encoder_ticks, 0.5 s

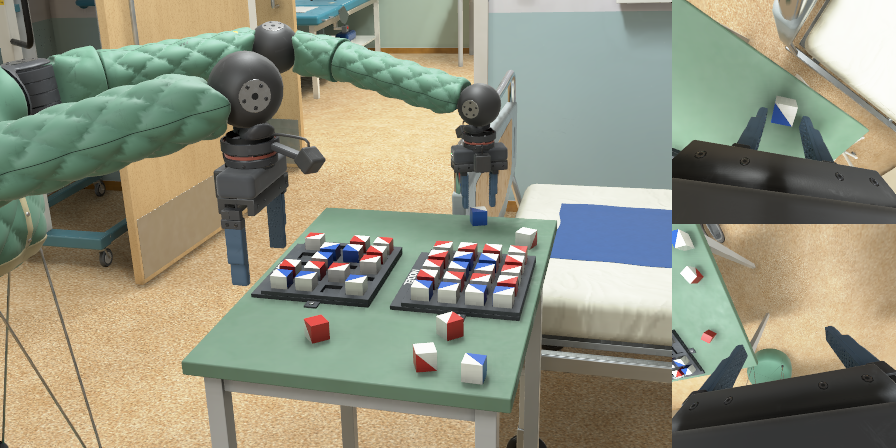R joints 101 52 -88 90 -84 100 -142, 847 -373 270, 0 0 -100, 0 -100 0, 110. L joints 97 44 -110 62 102 -78 126, 973 495 50, 0 0 -100, 94 35 0, 46. Torso joints 538. Camera 1277 -1334 695, -30 89 -35, 95 30 -5
3192,2641,1045,3067,1093,3184,434,110,3147,2550,791,2754,3204,1161,3485,46,538

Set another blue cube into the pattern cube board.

3192,2641,1046,3068,1093,3184,434,110,3129,2548,796,2749,3198,1175,3483,46,538
